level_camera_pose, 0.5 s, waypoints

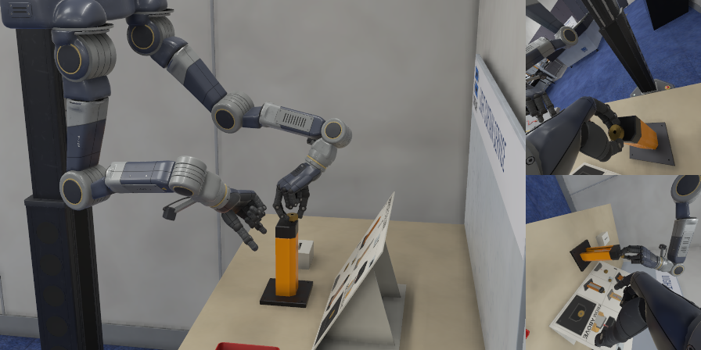R -19 609 1565, 63 77 -12, 19 0 98, 60, tips 15 -4 125, 15 98 125, 6 43 74, -10 41 66, -22 39 60. L 66 645 1813, 0 100 0, 96 0 29, 22, tips 14 -27 124, 24 -64 125, 6 -65 125, -10 -43 56, -22 -42 51. Base. Camera 871, 0 29 96, 100 1 0
R495652641563577488519500598060t500500500i500500500m500500500r500500500l500500500 L517661703500600500596500529022t500500500i500500500m500500500r500500500l500500500 B500500500

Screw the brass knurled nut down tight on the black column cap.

Rl500500499 L517661703500600501596500529006t501483495i498511496m500507498r500501500l501501500
